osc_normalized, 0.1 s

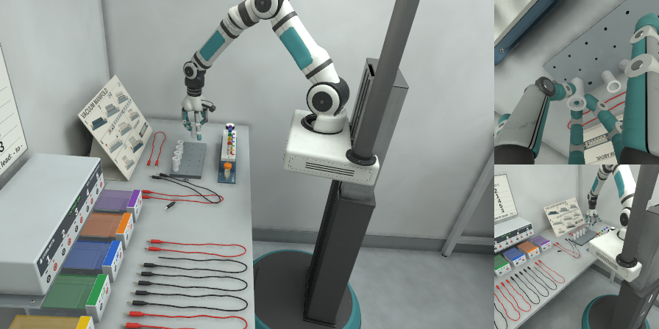R 573 -164 125, 1 0 -100, 98 21 1, 16, tips 0 -15 145, 102 -33 138, 9 13 146, -9 13 146, -104 -34 137. Base. Camera 143 1178 843, 12 -84 -53, -98 -19 9

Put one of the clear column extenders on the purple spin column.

[-0.117, -0.036, 0.067, 0.000, 0.000, 0.000, 0.99, 0.000, 0.000, 0.000, 0.000, 0.000, 0.000, 0.000, 0.000, 0.000, 0.000, 0.000, 0.000, 0.009, 0.003, 0.008, 0.000, 0.000, 0.000]
